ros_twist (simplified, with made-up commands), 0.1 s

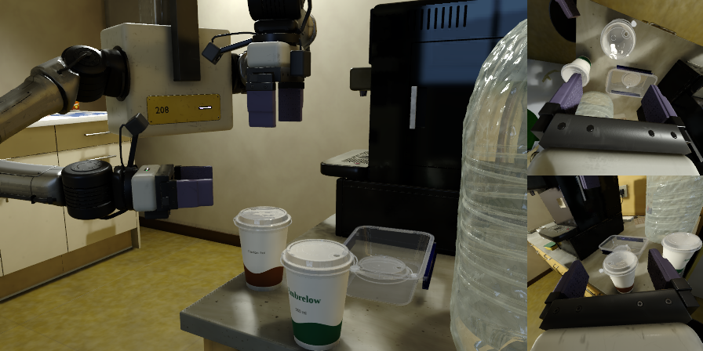R 557 -209 931, 50 87 0, 87 -50 0, 94. L 627 -120 1035, 0 0 -100, -48 88 0, 94. Base. Camera 1168 -543 1086, -79 58 -20, 59 80 -2

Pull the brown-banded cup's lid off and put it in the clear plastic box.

right_twist: {linear: {x: 0.000, y: 0.000, z: 0.000}, angular: {x: 0.00, y: 0.00, z: 0.00}}
right_gripper: {position: 0.094}
left_twist: {linear: {x: 0.000, y: 0.000, z: 0.000}, angular: {x: 0.00, y: 0.00, z: 0.00}}
left_gripper: {position: 0.094}
cmd_vel: {linear: {x: 0.000, y: 0.000}, angular: {z: 0.00}}
